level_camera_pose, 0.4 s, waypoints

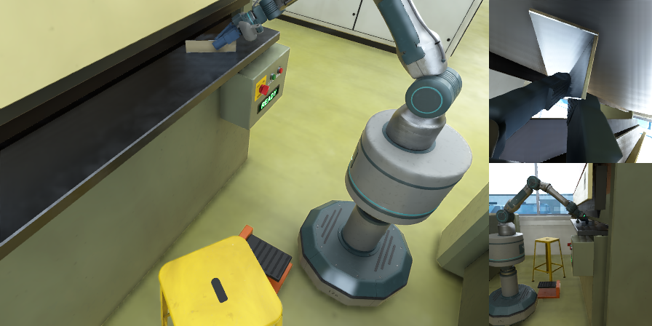R -73 578 1180, -81 57 -13, 16 0 -99, 2. Camera 1509, 4 72 69, 100 -6 0
R482645545419557487516500401002

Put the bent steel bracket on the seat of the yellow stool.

R483643544419558487515499401000
